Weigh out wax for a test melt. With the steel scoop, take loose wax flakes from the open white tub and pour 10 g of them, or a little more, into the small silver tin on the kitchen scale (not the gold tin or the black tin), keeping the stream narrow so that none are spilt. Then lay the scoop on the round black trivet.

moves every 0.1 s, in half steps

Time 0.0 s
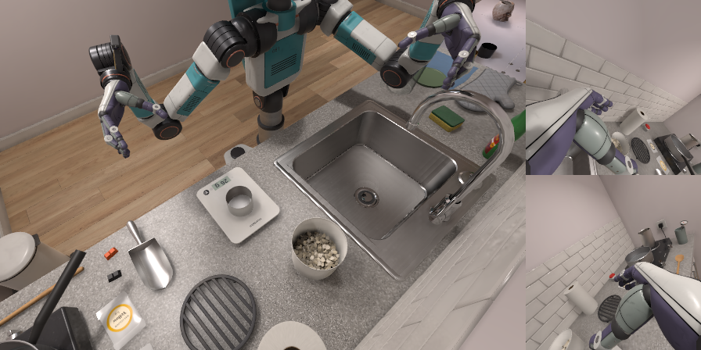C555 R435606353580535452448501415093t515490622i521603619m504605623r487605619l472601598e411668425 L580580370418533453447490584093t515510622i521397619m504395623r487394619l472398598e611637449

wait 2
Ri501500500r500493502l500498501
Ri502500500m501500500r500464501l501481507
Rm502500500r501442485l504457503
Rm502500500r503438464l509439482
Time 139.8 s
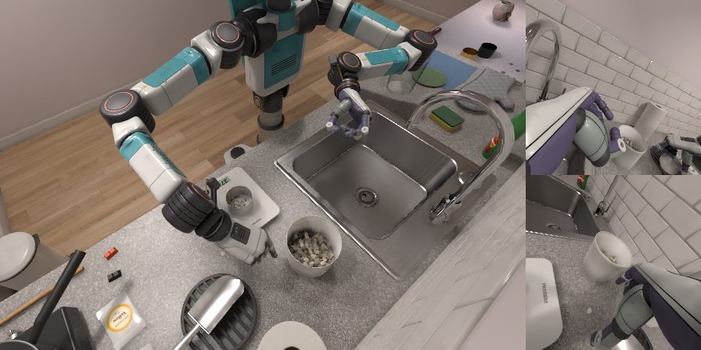C555 R491661306500600500597500476058t515495622i515599620m506536587r491532579l482533570e418614373 L545626363442537427426516566002t517468604i518437604m507464586r491469579l482468570e621628458

R500514503t500510499i500492502
R498518501t500510493i500492497
R500520500t500511487i500491491
R500520500t500509487i500490486
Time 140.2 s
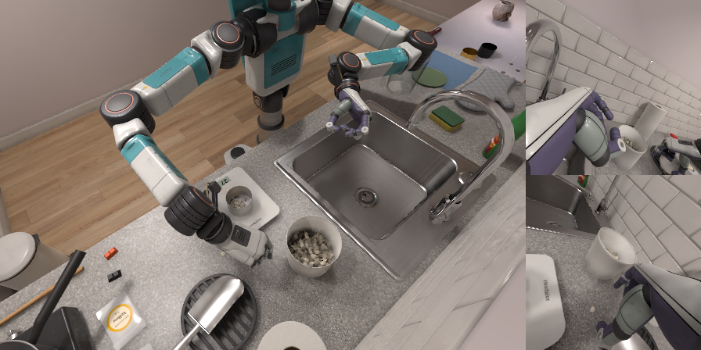C555 R491665306500600500597500476038t515509616i515588619m506536587r491532579l482533570e418615373 L545626363443537427426516566002t517468604i518437604m507464586r491469579l482468570e621628458

R500520500t501510490i501490486
R500520503t502510493i502490491
R500520503t502510495i502490496
R498520501t501510497i501490499
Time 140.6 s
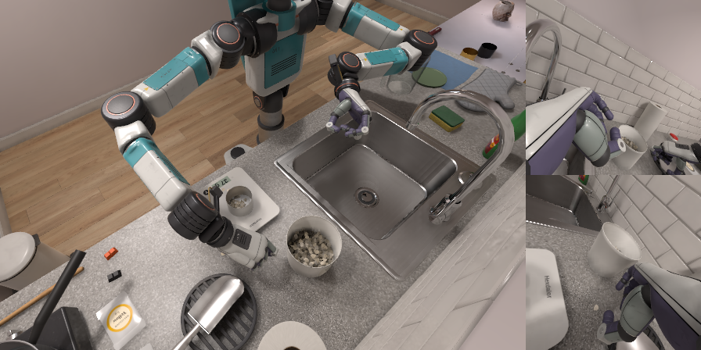C555 R491670306500600500597500476019t517521605i517575605m506536587r491532579l482533570e418616373 L545626363443537427426516566002t517468604i518437604m507464586r491469579l482468570e621628458

R500522500t500505499i500495500
R501522502t500504500i500495500
R501522502i500496499e502498499
R500520500
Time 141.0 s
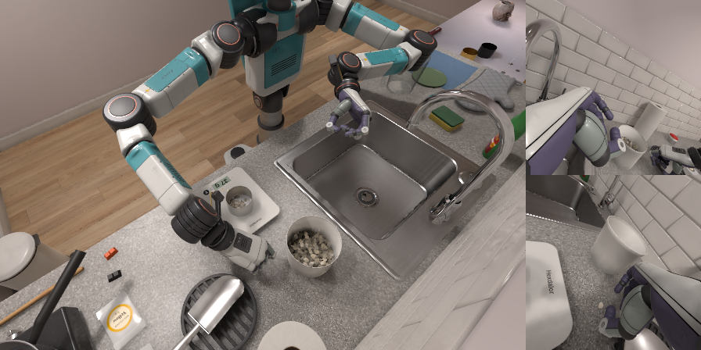C555 R491675306500600500597500476010t517527604i517568605m506536587r491532579l482533570e418616373 L545625363443537427426516566002t517468604i518437604m507464586r491469579l482468570e621628458

R500518500t500502500i500498500
R500518503t500499500i500498500r500499499
R498516501t500504498i501494498m500499497r501499496l501499499
R498514501t500501500i500499500m501500500r500500499l500500501
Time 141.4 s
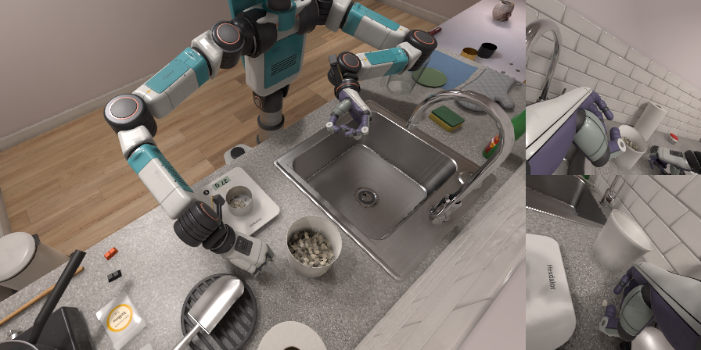C555 R491679306500600500597500476007t517528604i518565605m506536586r491531578l482532570e419617372 L545626363443537427426516566002t517468604i518437604m507464586r491469579l482468570e621628458

R500512500t500503499i500497499m501500500r500500499l501500500
R500512500t500500501i499503501m500501502r500500501l500500502
R500512500
R498510501l500500501
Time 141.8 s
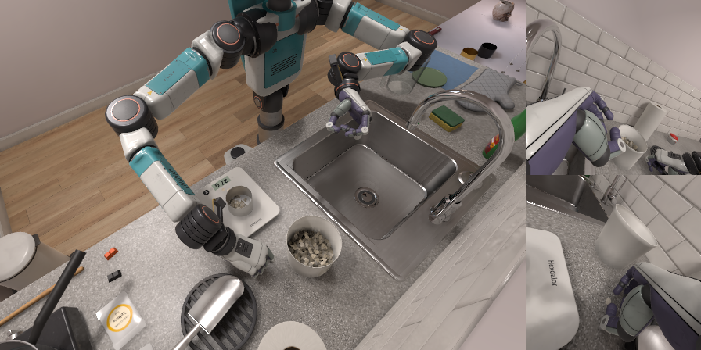C555 R491681306500600500597500476004t517531604i518564605m507536586r491531578l482532570e419618372 L545626363443537427426516566002t517468604i518437604m507464586r491469579l482468570e621628458

R498510501i500501500
R500506500
R501502502
R501500502
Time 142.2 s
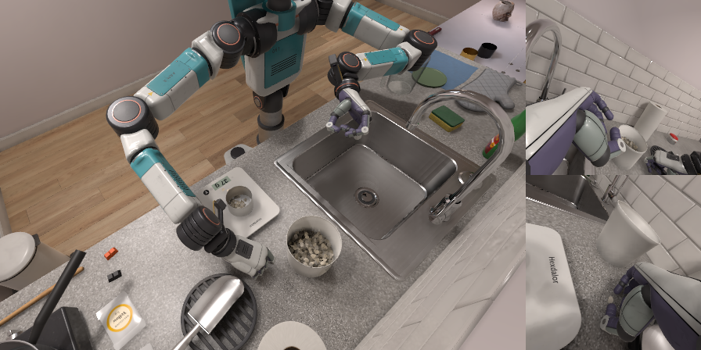C555 R491683306500600500597500476006t517530604i518566605m506537587r491531579l482532571e419618372 L545626363443537427426516566002t517468604i518437604m507464586r491469579l482468570e621628458

hold
hold
hold
hold
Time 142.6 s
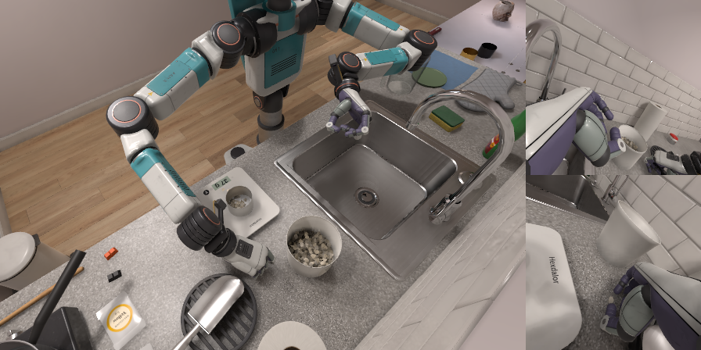C555 R491684306500600500597500476006t517530604i518566605m506537587r491531579l482532571e419618372 L545626363443537427426516566002t517468604i518437604m507464586r491469579l482468570e621628458

hold
hold
R502502499
R503506500
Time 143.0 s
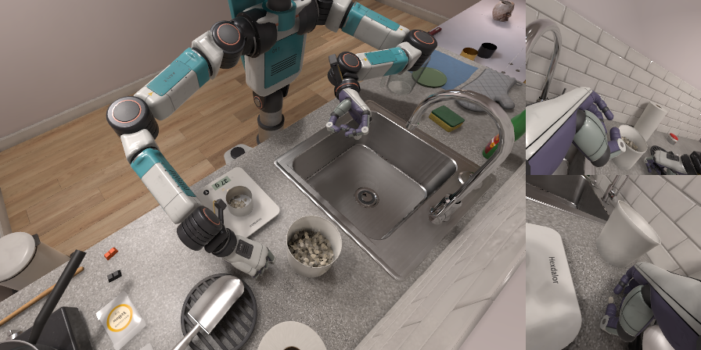C555 R492684306500600500597500476006t517530604i518566605m506537587r491531579l482532571e420618372 L545625363443537427426516566002t517468604i518437604m507464586r491469579l482468570e621628458

R501506502
hold
R500500500
hold
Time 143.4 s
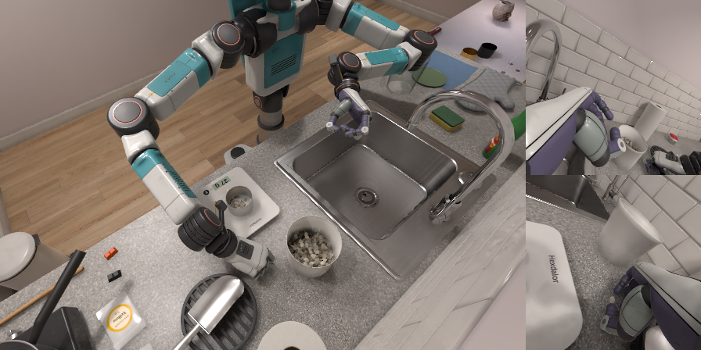C555 R492685306500600500597500476006t517530604i518566605m506537587r491531579l482532571e420619372 L545626363443537427426516566002t517468604i518437604m507464586r491469579l482468570e621628458

R501502502
hold
hold
hold
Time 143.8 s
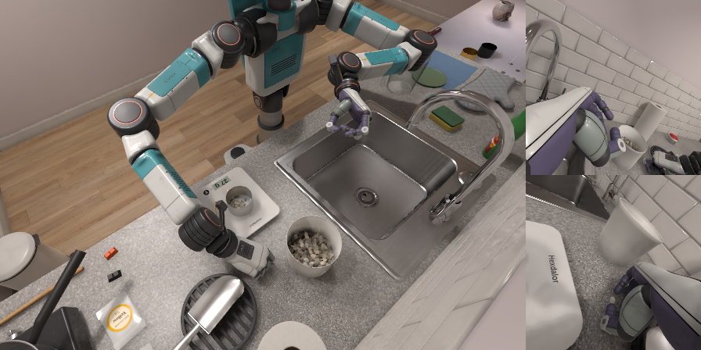C555 R492685306500600500597500476006t517530604i518565605m506537587r491531579l482532571e420619372 L545625363443537427426516566002t517468604i518437604m507464586r491469579l482468570e621628458

Rt500503500i500497500
R498498501t500505500i500496500
Ri500496500
Ri501495499
